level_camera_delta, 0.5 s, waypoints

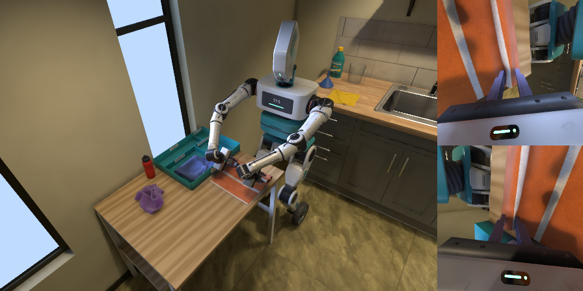R 16 1101 1215, 45 73 52, -48 69 -55, 27. L 174 1101 1077, 45 73 52, 47 -69 55, 30. Base. Camera 1132, -4 62 79, 100 7 0

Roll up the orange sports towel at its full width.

R500497500500500500503 L499499499500500500501 B500500500
